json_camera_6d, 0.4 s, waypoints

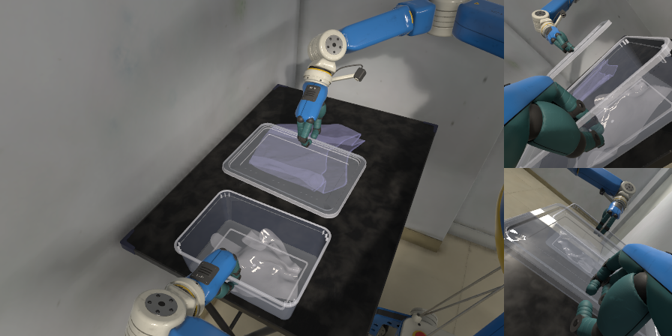R 139 -58 877, 6 83 56, -54 50 -68, 0, tips 18 34 105, 18 61 107, 5 38 69. L -41 212 689, 18 46 87, -38 85 -37, 0, tips 17 -41 125, 23 -52 126, 5 -55 125. Base. Camera 727, -2 -74 -67
{"right": {"position": [0.139, -0.058, 0.877], "rotation": [0.840, 0.264, -0.474, -0.540, 0.497, -0.680], "gripper": 0.000, "thumb": [0.018, 0.034, 0.105], "index": [0.018, 0.061, 0.107], "middle": [0.005, 0.038, 0.069]}, "left": {"position": [-0.041, 0.212, 0.689], "rotation": [0.909, 0.262, -0.324, -0.377, 0.849, -0.370], "gripper": 0.000, "thumb": [0.017, -0.041, 0.125], "index": [0.023, -0.052, 0.126], "middle": [0.005, -0.055, 0.125]}, "base": [0.000, 0.000, 0.000]}

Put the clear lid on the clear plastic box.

{"right": {"position": [0.116, -0.029, 0.854], "rotation": [0.840, 0.264, -0.474, -0.540, 0.493, -0.682], "gripper": 0.000, "thumb": [0.019, 0.041, 0.102], "index": [0.019, 0.053, 0.103], "middle": [0.005, 0.038, 0.069]}, "left": {"position": [-0.012, 0.185, 0.729], "rotation": [0.891, 0.286, -0.353, -0.411, 0.839, -0.356], "gripper": 0.000, "thumb": [0.024, -0.065, 0.113], "index": [0.019, -0.033, 0.117], "middle": [0.005, -0.047, 0.121]}, "base": [0.000, 0.000, 0.000]}
